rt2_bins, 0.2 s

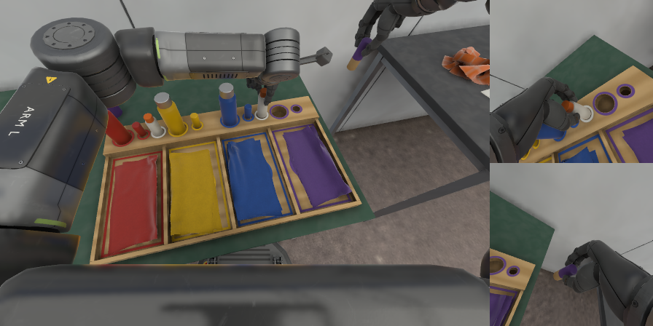R 560 -290 1052, 11 0 -99, 99 4 11, 16, tips 16 30 124, 24 62 125, 7 60 125, -10 43 56, -22 42 51. L 537 -62 916, 3 -1 -100, -98 -20 -2, 23, tips 15 -28 124, 24 -64 125, 5 -68 125, -10 -43 56, -22 -41 51. Base. Head 0 57. Camera 102 -2 1315, 47 0 -88, 0 -100 0

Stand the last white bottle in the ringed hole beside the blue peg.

0 128 128 128 128 128 128 252 127 128 127 128 128 128 128 128 128 128 128 128 128 128 128 128 128 126 128 128 128 235 128 128 128 128 128 128 128 128 128 128 128 128 128 128 128 128 128 128 128 128
